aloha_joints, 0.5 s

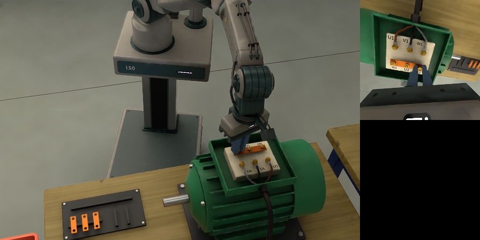R joints -46 53 -43 55 32 83 156, 639 302 293, 0 -2 -100, 58 -81 2, 10. Torso joints 551. Camera 1323 197 1128, -67 -4 -74, -9 100 3
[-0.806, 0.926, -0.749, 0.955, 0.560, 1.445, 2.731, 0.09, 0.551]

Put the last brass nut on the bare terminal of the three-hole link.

[-0.804, 0.924, -0.738, 0.961, 0.552, 1.436, 2.680, 0.23, 0.551]
